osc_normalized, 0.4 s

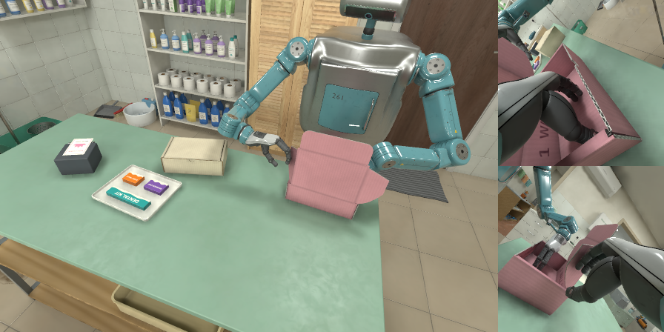R 483 -162 913, 6 61 -79, 7 79 61, 38, tips 15 19 125, 21 71 125, 4 74 125. L 425 43 797, 9 0 -100, -3 100 -1, 78, tips 15 0 124, 21 -95 125, 4 -91 125. Base. Camera 1191 -7 1465, -72 -28 -63, -39 92 3

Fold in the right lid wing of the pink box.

[-0.044, 0.170, 0.009, 0.002, 0.000, -0.160, 0.15, 0.000, 0.000, 0.000, 0.003, 0.016, 0.003, -0.001, 0.009, -0.001, 0.000, 0.001, -0.002, 0.000, 0.000, 0.000, -0.57, 0.000, 0.000, 0.000, 0.000, 0.007, 0.007, 0.000, 0.000, 0.000, 0.000, 0.000, 0.000]
